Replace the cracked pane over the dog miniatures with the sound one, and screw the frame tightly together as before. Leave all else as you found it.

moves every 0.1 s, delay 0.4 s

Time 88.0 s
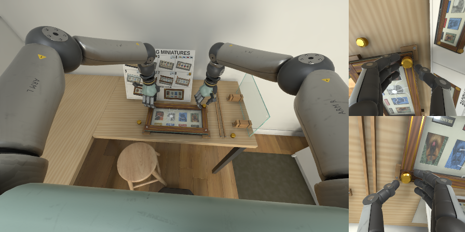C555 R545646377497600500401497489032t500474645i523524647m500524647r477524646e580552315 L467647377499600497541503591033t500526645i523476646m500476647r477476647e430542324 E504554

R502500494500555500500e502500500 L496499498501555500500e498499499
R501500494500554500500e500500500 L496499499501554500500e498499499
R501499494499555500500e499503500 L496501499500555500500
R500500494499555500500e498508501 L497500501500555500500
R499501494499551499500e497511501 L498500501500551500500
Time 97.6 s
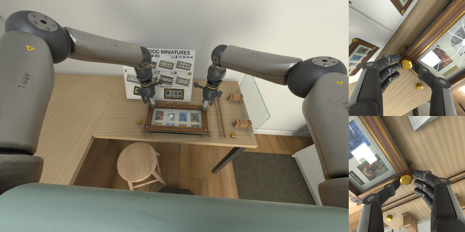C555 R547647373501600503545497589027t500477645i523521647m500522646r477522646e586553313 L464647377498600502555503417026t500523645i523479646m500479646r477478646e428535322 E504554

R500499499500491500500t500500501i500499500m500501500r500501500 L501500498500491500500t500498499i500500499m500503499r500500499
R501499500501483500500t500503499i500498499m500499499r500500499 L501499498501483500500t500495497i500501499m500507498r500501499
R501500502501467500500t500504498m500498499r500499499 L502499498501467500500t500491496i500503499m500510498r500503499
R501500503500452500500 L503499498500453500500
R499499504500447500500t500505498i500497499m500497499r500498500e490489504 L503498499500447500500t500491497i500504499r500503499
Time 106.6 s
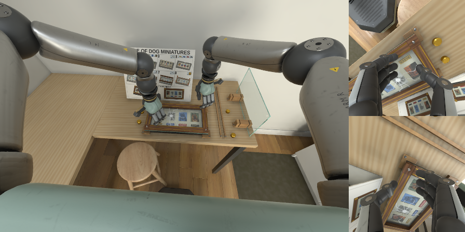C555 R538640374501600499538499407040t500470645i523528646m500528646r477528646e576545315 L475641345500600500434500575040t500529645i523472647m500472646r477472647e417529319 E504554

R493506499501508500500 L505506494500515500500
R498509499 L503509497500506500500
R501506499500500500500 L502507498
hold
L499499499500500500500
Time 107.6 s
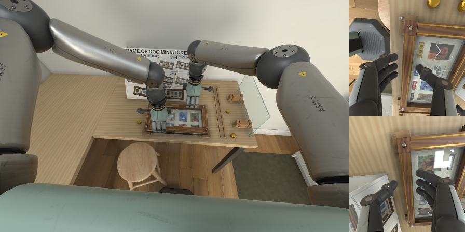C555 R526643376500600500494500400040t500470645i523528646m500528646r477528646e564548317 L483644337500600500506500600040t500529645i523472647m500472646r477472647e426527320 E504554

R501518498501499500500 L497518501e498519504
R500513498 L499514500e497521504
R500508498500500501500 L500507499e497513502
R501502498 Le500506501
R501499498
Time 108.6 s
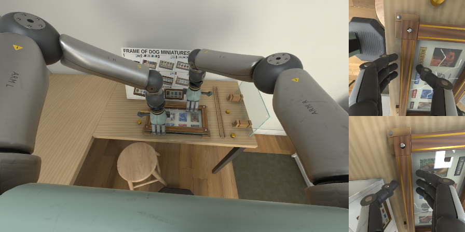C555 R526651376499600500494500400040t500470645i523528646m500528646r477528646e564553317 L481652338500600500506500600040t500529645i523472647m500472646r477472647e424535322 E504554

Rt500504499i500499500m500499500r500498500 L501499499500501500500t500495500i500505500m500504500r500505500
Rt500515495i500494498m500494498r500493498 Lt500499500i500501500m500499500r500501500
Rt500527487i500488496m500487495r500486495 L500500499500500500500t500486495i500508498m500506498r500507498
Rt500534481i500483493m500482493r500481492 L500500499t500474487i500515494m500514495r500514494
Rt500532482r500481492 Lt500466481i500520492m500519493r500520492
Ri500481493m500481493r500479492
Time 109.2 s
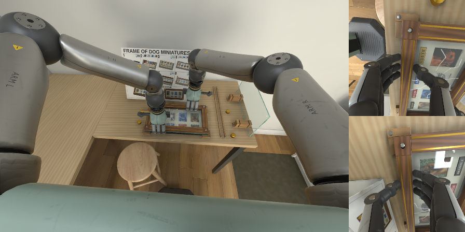C555 R526651376500600500494500400026t500477645i523520646m500521646r477520647e564553317 L482652338500600500506500600025t500522645i523479647m500479647r477480647e424535322 E504554

R500498498 L500498499t500467481i500520492m500519493r500520492
R500493498 L500494499i500521492
R500488499 L500489499
R500484499 L500485499
R500482498 L500482499
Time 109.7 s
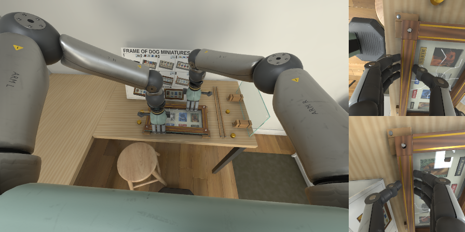C555 R526651376499600500494500400021t500481643i523520645m500520646r477520646e564553317 L482652338501600500506500600022t500519644i523480646m500480646r477480646e424535322 E504554

R500481498 L500480499
R501481499 L500481499
R501488499 L500488499
hold
hold
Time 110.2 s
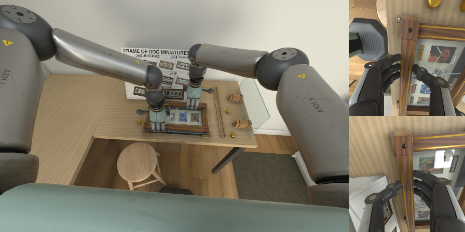C555 R526645376500600500494500400021t500481643i523520645m500520646r477520646e566550317 L481646338500600500507500600022t500519644i523480646m500480646r477480646e423532321 E504554

hold
R500499498
hold
hold
hold
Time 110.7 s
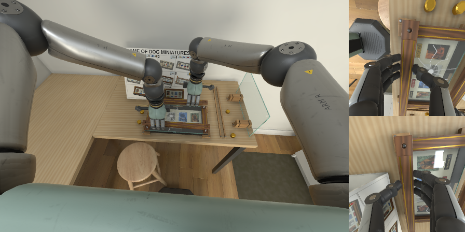C555 R526640376500600500494500400021t500481643i523520645m500520646r477520646e566547317 L481641338500600500506500600022t500519644i523480646m500480646r477480646e422529320 E504554

R514499499500496500500 L487499502500503500500
R529499499500492500500 L472499506500507500500
R541498500501489500500 L461499510501509500500
R546499501501487500500 L457498513501512500500e465503488
R539499502500483500500 L461498514500515500500e470509490
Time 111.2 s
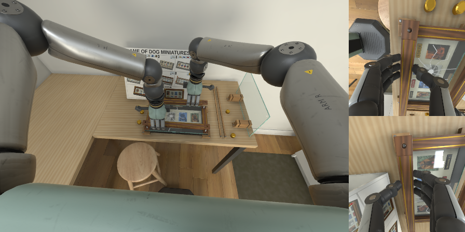C555 R526640376500600500495500400021t500481643i523520645m500520646r477520646e566547317 L481641338500600500507500600022t500519644i523480646m500480646r477480646e422529320 E504554

R527499503500479500500 L469499514500519500500e478511493
R518499503500477501500 L477500514500522500500e488507496
R515500502500476501500 L483500513500524500500e495502498
R514499503501476500500 L487498514501525500500e496505499
R514498503501476500500 L488498514501525500500e497506500
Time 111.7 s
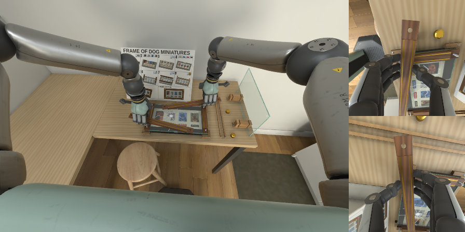C555 R547640377500600500522500402021t500481643i523520645m500520646r477520646e579544315 L460641345500600500530500595022t500519644i523480646m500480646r477480646e406530315 E504554

R513499503500475500500 L487499514500525500500e500504501
R513499504500475500500 L487499514500525500500e500504501
R513499504500476501500e498504501 L487499514501525500500e499506501
R513499504501475501500e500508501 L487499515501525500500e500510502
R513500503501475500500e498507501 L487499515500525500500e500509502
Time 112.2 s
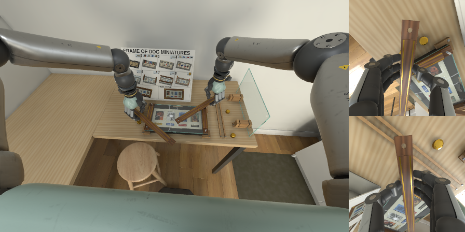C555 R555640379500600500563500422021t500481643i523520645m500520646r477520646e582541314 L451641353500600500570500572022t500519644i523480646m500480646r477480646e401532313 E504554

R514499503500475500500e496508502 L487499514500525500500t500468483m500520493r500521492
R513499503500476500500t500531484m500481493r500478491e495507502 L487498514500525500500e505502503
R513500503500476500500e495507502 L488499514500524500500e504507504
R512501503500477500500e494508502 L490504511500520500500e505508505
R509504502500480500500 L492510509501515500500e506509505
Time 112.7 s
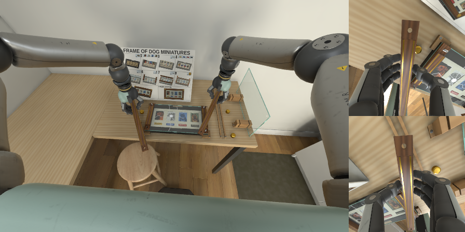C555 R563640383500600500594500465021t500481643i523520645m500520646r477520646e582542314 L443641363501600500596500527022t500519644i523480646m500480646r477480646e400535312 E504554

R506514500500488500500 L496519504501509500500e507513506
R504523499 L498525500
R502526498500499500500 L500526499
R501523498 L501523499
R500517498 L501516498
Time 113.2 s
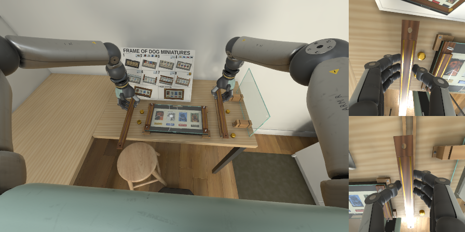C555 R568642385500600500600500500021t500481643i523520645m500520646r477520646e581544314 L438644369501600500600499495022t500519644i523480646m500480646r477480646e400537313 E504554

R500511498 L500510498
R500505498 L500505499
hold
hold
Rt500517494i500490497m500490497r500489497 Lt500483493i500511496m500510496r500511496
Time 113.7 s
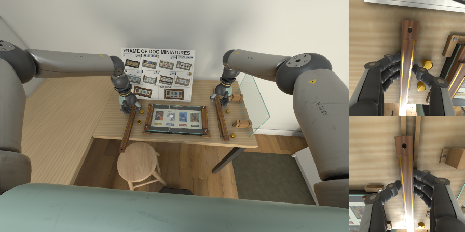C555 R569654385500600499600500502021t500481644i523520646m500520646r477519646e579552315 L438657369501600500600499494022t500519644i523480647m500480646r477480646e402545315 E504554

Rt500501500i500500501m500499500r500500501 Lt500501500i500501500m500501500r500501500
Rt500499500i500501500m500501500r500501500 Li500499500m500499500r500499500
hold
Rt500500499i500502500m500501500r500501499 Lt500499500i500499500m500499500r500499500
R501501498m500502500r500501500 L501499499t500500499i500498500m500499500r500499500
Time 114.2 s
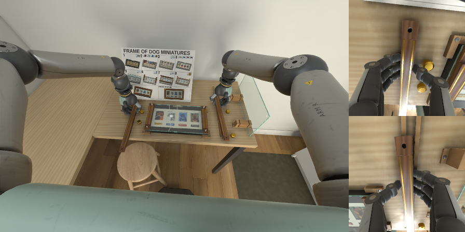C555 R569654386500600500600500502022t500480644i523520646m500520646r477519646e578553316 L438658369500600500600500494022t500520644i523480647m500480646r477480646e403546316 E504554

R500494498t500496499i500507500m500506500r500506500 L500493499t500504500i500494500m500495500r500494500
R500484498t500494500i500509501m500508501r500507501 L500485499t500507500i500492500m500493500r500492500e499497499
R500473498t500494501i500506501m500506501 L501476498t500507500i500495500m500495500r500494500e495496497
R498468494m500503501 L501470497
R491472486500501501500 L505470496t500502501
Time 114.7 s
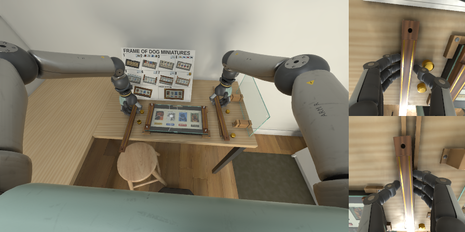C555 R569654385500600500600500502027t500477644i523521645m500522645r477521646e578553315 L438657369501600500600499494027t500523644i523478647m500478646r477478646e403546316 E504554

R483479477500502501500 L511474495r500501500
R475488468500503500500 L523482491r500501500
R470495462500503500500 L533489486
R469499461500503500500 L539496483
R469499460500503500500 L541499482
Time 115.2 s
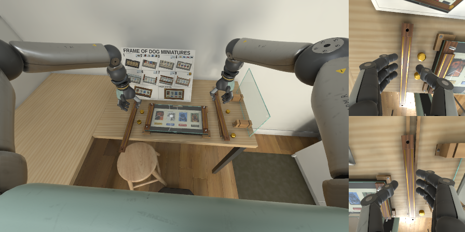C555 R566641382500600500600500501039t500471645i523528646m500528647r477528646e584543314 L439644368501600501600499494040t500529645i523472647m500472646r477471647e400541314 E504554

R471498463499503500500 L536501484
R475499468499503501500 L531501487
R484505480 L518505492
R494510492 L506509497
R498508498 L501507499
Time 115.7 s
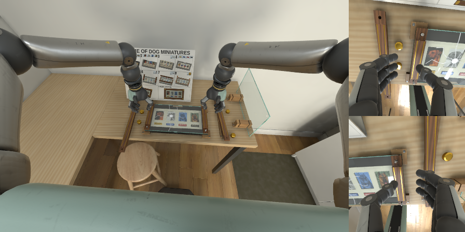C555 R550640361500600501600500495040t500471645i523529646m500528647r477528646e594538309 L458640361500600500600500494040t500529645i523472647m500472646r477472647e405539316 E504554

L499502499
hold
hold
L500499499
hold
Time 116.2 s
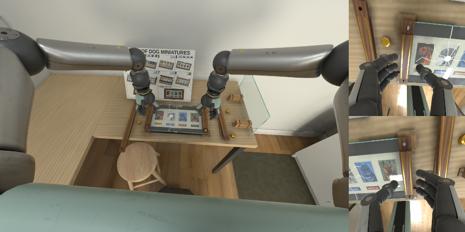C555 R544643355500600500600500493040t500471645i523529646m500528647r477528646e594540309 L465644358500600500600500494040t500529645i523472647m500472646r477472647e410541319 E504554

hold
hold
R501509499 L499508501499500501500
R502518499500500499500 L498517502499501501500
R502519499 L499519501
R500514499 L499514500
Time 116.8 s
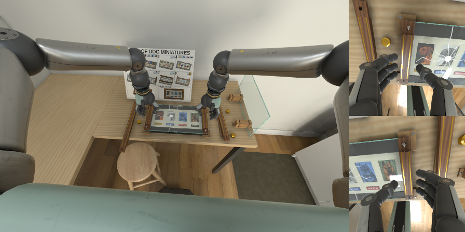C555 R544643355500600500600500493040t500471645i523529646m500528647r477528646e594540309 L464644358500600500600500494040t500529645i523472647m500472646r477472647e410541319 E504554

R499507499 L500507499
hold
hold
Rt500501500i500498500m500498500r500499500 L500499499t500498500i500502500m500501500r500502500
Rt500505500i500495500m500495500r500495500 Lt500494500i500506500m500505500r500505500
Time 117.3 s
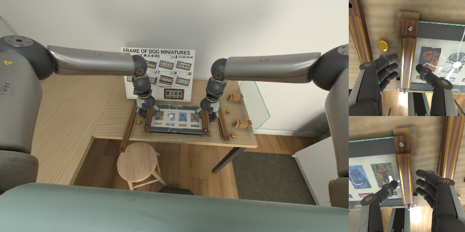C555 R544651355500600500600500493040t500471645i523529646m500528647r477528646e593544310 L464651359500600499600500493040t500529645i523472647m500472646r477472647e412545320 E504554

Rt500508500i500492500m500491500r500492500 Li500509500m500508500r500508500
Rt500505500i500490500m500495500r500495500 Lt500494500i500505500m500506500r500505500
Rt500505500i500495500m500495500r500495500 Lt500494500i500505500m500505500r500505500
Rt500505500i500496500m500495500r500495500 Lt500495500i500504500m500505500r500504500
Rt500505498i500498499m500497499r500498499 Lt500491497i500505499m500504499r500504499
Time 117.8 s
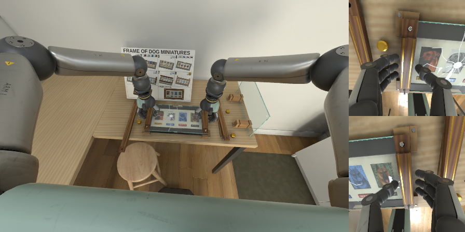C555 R544651355500600500600500493032t500474645i523524647m500524647r477524647e593545310 L464652359500600499600500493032t500526645i523477647m500476646r477476647e412545320 E504554

R500498499t500514495i500493498m500494498r500494498 L500498499t500482492i500509496m500508497r500509497
R500494499t500523490i500488496m500489496r500489496 L500494499t500476489i500512495m500511496r500512496
R500490499t500524489i500487495m500488495r500488495 L500489499t500478490r500511496
R500488498i500486495m500486495r500486495 L500487498t500478490i500513496m500512496r500512496
R501487499t500523490 L499487498
R503486501500499500500r500487496 L494486497r500513495
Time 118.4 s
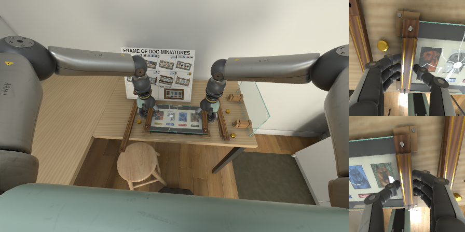C555 R544651355500600500600500493024t500478645i523519647m500520647r477520646e593545310 L464651359500600499600500493023t500521645i523480647m500480646r477480647e412545320 E504554

R508486502 L486487495
R520491507500498500500 L473492489
R532497513501497500500 L461497485e468495484
R539500516500496500500 L456499483500499500500e464497480
R540500516500496500500 L457500483e466499479
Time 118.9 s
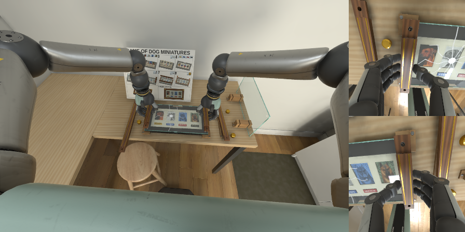C555 R545645355500600500600500494022t500480644i523519646m500519646r477520646e594541310 L463645359500600499600500493022t500520644i523480646m500480646r477480647e410542319 E504554

R535504514501497500500 L465507487
R528508511501497500500 L477514491
R516513505 L489519495
R505515501 L498519498
R500513499 L500515499
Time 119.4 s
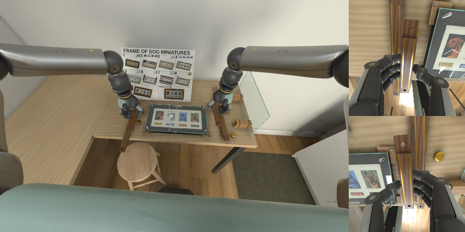C555 R562643362500600500600500500022t500480644i523519646m500519646r477520646e600540307 L443644351500600500600500494022t500520644i523480646m500480646r477480646e392540309 E504554

R500509498 L500510499
R500504498 L501505498
hold
hold
L500500499
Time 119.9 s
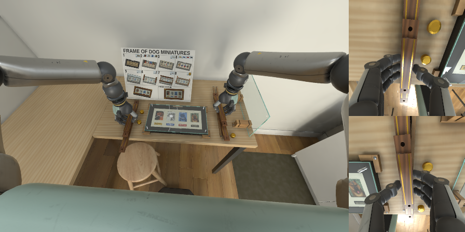C555 R569650365500600500600500502022t500480644i523519646m500519646r477520646e601544306 L436653349500600499600500494022t500520644i523480646m500480646r477480646e389544307 E504554

Rt500518493i500489497m500490497r500490497 Lt500483493i500510497m500509497r500509497
Rt500506498i500496499m500496499r500497499 Lt500494498i500503499m500503499r500503499
Rt500499500i500501500m500501500r500501500 Lt500501500i500499500m500499500r500499500
hold
Ri500501500m500501500r500501500 Li500499500m500499500r500499500
Rt500500499i500501500m500501500r500501500 Lt500501500i500499500m500499500r500499500
